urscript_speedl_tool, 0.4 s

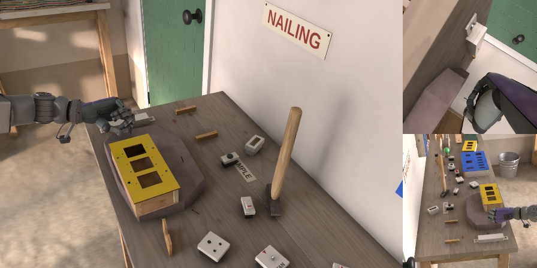R -165 529 682, 83 18 -53, 53 4 84, 0, tips 19 44 104, 20 53 103, 6 34 94, -8 30 72, -17 29 65. Base. Camera 601, 2 62 79, 100 -3 0

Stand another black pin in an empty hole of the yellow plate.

speedl(in_tool([-0.075, -0.004, -0.013, 0.00, 0.00, 0.00]), a=5)
rq_move(255)
set_thumb([0.000, 0.000, 0.000])
set_index([0.000, 0.000, 0.000])
set_middle([0.000, 0.000, 0.000])
set_ring([0.000, 0.000, 0.000])
set_little([0.000, 0.000, 0.000])
set_base([0.000, 0.000, 0.000])
